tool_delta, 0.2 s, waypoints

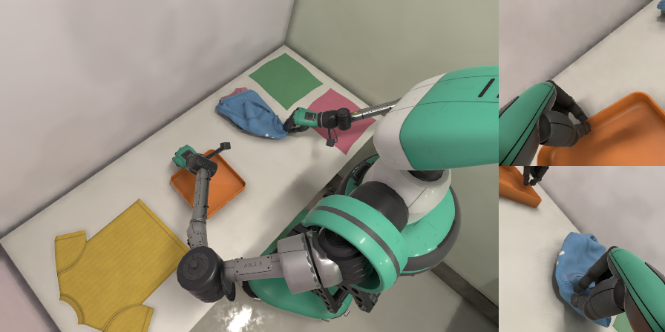R 247 951 672, -39 91 15, -89 -41 20, 0, tips 15 35 124, 17 50 125, 6 45 63, -10 43 56, -22 42 51. L -118 956 501, 1 100 9, 68 6 -73, 0, tips 15 -44 124, 16 -56 125, 6 -45 62, -10 -43 56, -22 -42 51. Base. Camera 992, 9 88 46, 100 -10 0

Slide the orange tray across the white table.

R500500500t504533485i507469482m500499500r500500500l500500500 L483477500500500500500t504471485i506526486m500500500r500500500l501501500 B500500500
